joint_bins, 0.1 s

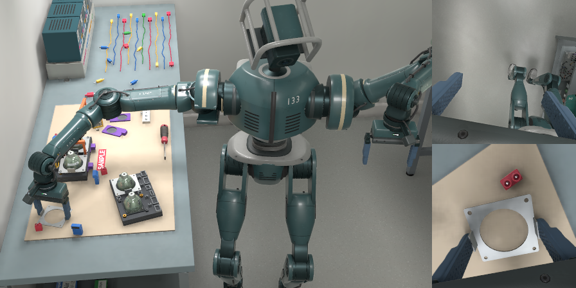R joints 66 86 -77 60 -86 79 -19, 345 -688 22, 0 0 -100, -13 -99 0, 85. L joints -13 127 36 106 130 -96 34, 365 316 324, 0 0 -100, 0 -100 0, 110. Torso joints 375. Base. Camera 1628 -41 1339, -79 -7 -61, -9 100 -1

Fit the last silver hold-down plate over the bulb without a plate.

130 129 130 130 126 132 129 186 128 128 128 128 128 128 128 255 128 128 128 128
